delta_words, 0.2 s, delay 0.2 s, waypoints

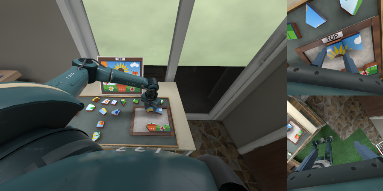R 444 87 34, 0 100 0, 85 0 -53, 110. L 42 547 399, 0 100 0, 81 0 -59, 51. Base. Head 32 46. Camera 1368, 0 72 70, 100 0 0

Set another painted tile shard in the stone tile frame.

R right 0 L right 1 down 8 tipaway 0 close 10 B499501500 E496497
